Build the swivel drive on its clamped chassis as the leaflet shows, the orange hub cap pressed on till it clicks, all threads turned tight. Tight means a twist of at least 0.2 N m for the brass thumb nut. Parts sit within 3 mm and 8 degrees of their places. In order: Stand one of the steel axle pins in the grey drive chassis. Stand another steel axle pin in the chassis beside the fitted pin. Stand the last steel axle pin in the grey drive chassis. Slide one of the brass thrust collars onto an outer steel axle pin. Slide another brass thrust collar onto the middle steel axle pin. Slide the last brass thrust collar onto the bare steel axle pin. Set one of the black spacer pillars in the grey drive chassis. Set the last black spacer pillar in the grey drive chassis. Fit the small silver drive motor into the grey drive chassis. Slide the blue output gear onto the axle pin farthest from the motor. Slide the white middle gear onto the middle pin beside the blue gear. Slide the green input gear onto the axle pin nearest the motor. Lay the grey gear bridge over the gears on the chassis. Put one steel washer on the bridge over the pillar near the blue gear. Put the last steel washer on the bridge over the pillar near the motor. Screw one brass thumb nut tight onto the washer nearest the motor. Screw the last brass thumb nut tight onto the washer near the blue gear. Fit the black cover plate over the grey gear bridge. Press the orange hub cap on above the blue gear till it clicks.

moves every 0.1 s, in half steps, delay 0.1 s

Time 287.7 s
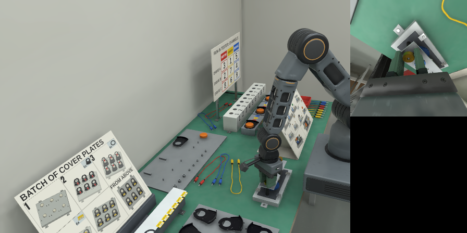C526 R570702495501600500454500589031e598572496

hold
hold
hold
R500500500500456500500
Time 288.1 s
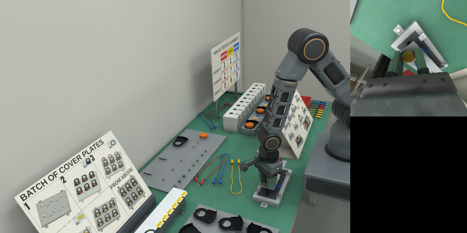C526 R570702494501600500454500589031e598572496

R500500500500414500500
R500500500500394500500
R500500500500392500500
R500500500500394500500
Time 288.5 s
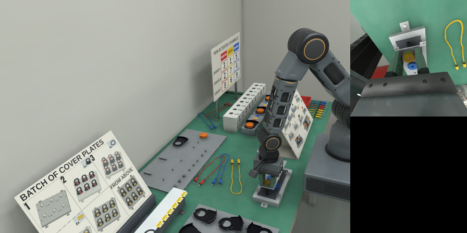C526 R570702494500600501408500538031e598572496

R500500500500394500500
R500500500500392500500
R500500500500392500500
R500500500500392500500
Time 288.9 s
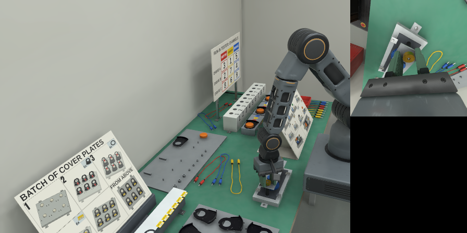C526 R570702494500600500407500462031e598572496

R500500500500394500500
R501500502500394500500
R501500502500392500500
R498498501500392500500
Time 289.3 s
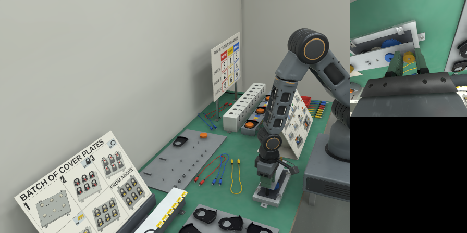C526 R570702495500600500461500408031e598572496

R498498501502392499500
R500500500502394499500
R502500499500392500500
R500500500500392500500
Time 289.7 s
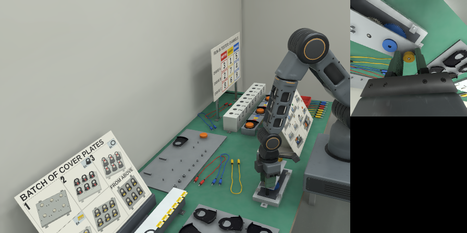C526 R570702494500600500538500407031e598572496

R500500500500392500500
R500500500500394500500
R500500500500392500500
R500500500500392500500
